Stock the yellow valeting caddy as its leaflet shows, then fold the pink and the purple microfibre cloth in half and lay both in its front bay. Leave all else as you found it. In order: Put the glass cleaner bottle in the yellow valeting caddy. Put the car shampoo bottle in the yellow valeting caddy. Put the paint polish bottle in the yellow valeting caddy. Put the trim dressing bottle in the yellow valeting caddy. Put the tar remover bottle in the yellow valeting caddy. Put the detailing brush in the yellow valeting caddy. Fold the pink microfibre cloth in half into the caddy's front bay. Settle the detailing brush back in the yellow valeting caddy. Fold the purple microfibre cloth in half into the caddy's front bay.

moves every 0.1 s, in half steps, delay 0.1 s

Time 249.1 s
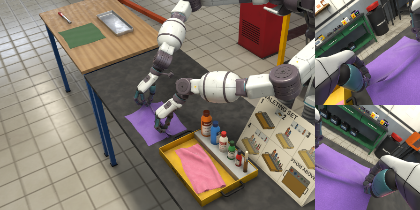C539 R463806636500600500409500459007t520555653i530570655m506594654e533712746 L486806583499600500591501540003t521443652i530420655m506419654e614727548

R500474500m500499500 L500480500i500505500m500505500
Li500506500m500505500
R500504500 Li500505500m500505500
Rt503512496 Li500505500m500505500
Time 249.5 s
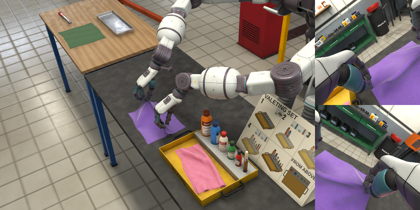C539 R463803636500600500409500459006t519555653i530570655m506594654e533711746 L486804583500600500591500540002t522448653i530426655m506425655e614725547

Ri499489496 Li500506500m500505500
L500498500i500505500m500505500
Li500506500m500505500
R500498500 Li500505500m500506500
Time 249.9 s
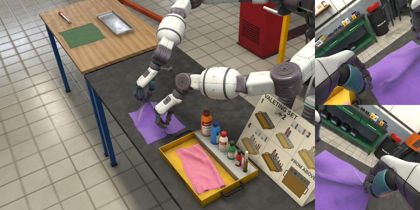C539 R463803636500600500409500459006t519556653i530570655m506594654e533711746 L486803583500600500591500540000t522449653i530432655m506431655e614725547

L500500500t500496499i500503499m500501499
R500500500 Lt501491497i500506497m500502498
Lt500494498i500504498m500500499
R503502501 Lt500497499i500503499
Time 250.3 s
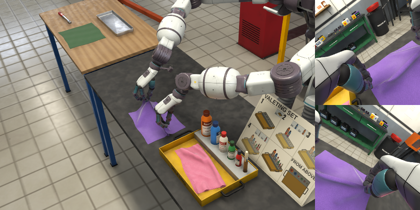C539 R463803636500600500409500459006t519556653i530570655m506594654e533711746 L486803583500600500591500540000t521447653i530433655m506434653e614725547

hold
R500502500
hold
L500500500
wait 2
